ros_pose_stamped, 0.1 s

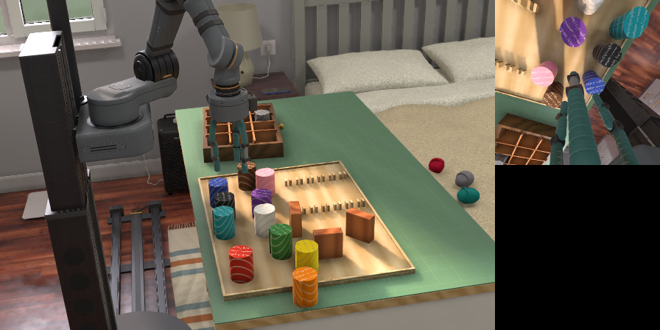R 353 -179 116, 0 2 -100, -41 -91 -2, 69. Base. Camera 156 -1715 861, 14 89 -44, 98 -18 -5
pose: {position: {x: 0.3533, y: -0.1787, z: 0.1157}, orientation: {x: -0.977, y: 0.212, z: 0.001, w: 0.009}}
gripper: {position: 0.0692}
base: {forward: 0.0000, left: 0.0000, turn_left: 0.000}

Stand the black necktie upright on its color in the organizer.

pose: {position: {x: 0.3354, y: -0.2261, z: 0.1133}, orientation: {x: -0.977, y: 0.213, z: 0.001, w: 0.005}}
